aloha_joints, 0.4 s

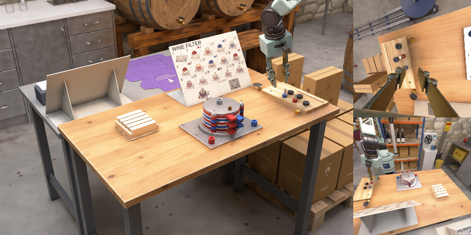R joints -5 28 108 -23 46 41, 746 -31 116, 3 -28 -96, 34 91 -25, 43. Torso joints 40. Camera -432 1356 899, 72 -49 -48, -57 -82 -2
[-0.089, 0.495, 1.880, -0.399, 0.797, 0.716, 0.24, 0.040]

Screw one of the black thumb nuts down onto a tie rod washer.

[0.117, 0.528, 1.829, -0.116, 0.781, 0.700, 0.24, 0.040]
